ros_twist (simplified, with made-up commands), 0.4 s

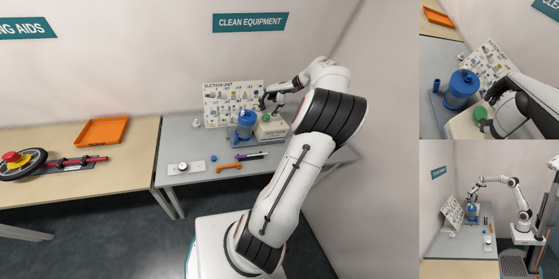R 638 -285 210, 0 1 -100, 86 51 0, 48, tips 21 32 177, 34 101 178, 9 101 178, -14 58 94, -30 55 84. Base. Camera 20 144 691, 67 -9 -74, -14 -99 0

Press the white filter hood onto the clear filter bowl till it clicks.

twist: {linear: {x: 0.037, y: 0.094, z: 0.057}, angular: {x: -0.02, y: -0.01, z: 0.03}}
gripper: {position: 0.074}
thumb: {thumb_x: 0.000, thumb_y: -0.028, thumb_z: 0.000}
index: {index_x: 0.000, index_y: 0.029, index_z: 0.000}
middle: {middle_x: 0.000, middle_y: 0.027, middle_z: 0.000}
ring: {ring_x: 0.000, ring_y: 0.000, ring_z: 0.000}
little: {little_x: 0.000, little_y: 0.000, little_z: 0.000}
cmd_vel: {linear: {x: 0.000, y: 0.000}, angular: {z: 0.000}}
